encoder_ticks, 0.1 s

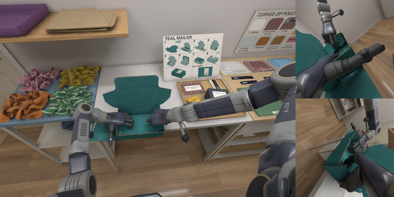R joints 38 90 -136 95 22 -2 22, 488 -110 858, 47 -4 -88, 2 100 -4, 41, tips 13 22 124, 24 80 125, 5 76 125, -10 43 58, -21 41 52. L joints -3 28 12 60 45 -93 -99, 495 80 810, 4 -24 -97, 2 97 -24, 53, tips 123 -15 39, 23 -81 105, 5 -85 107, -13 -78 106, -32 -69 91. Torso joints 631. Base. Head -7 49. Camera 110 -8 1489, 66 -8 -75, -12 -99 0
2482,3072,504,3126,2303,2022,2296,41,13,22,124,24,80,125,5,76,125,-10,43,58,-21,41,52,2012,2367,2183,2734,2560,993,927,53,123,-15,39,23,-81,105,5,-85,107,-13,-78,106,-32,-69,91,631,0,0,2048,1970,2601

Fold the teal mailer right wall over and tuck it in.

2495,3066,498,3114,2295,2048,2288,26,17,48,116,23,64,122,6,59,120,-11,43,57,-21,42,51,2012,2368,2183,2730,2560,992,929,53,124,-15,39,23,-81,105,5,-85,108,-13,-78,106,-32,-69,91,630,0,0,2048,1971,2601
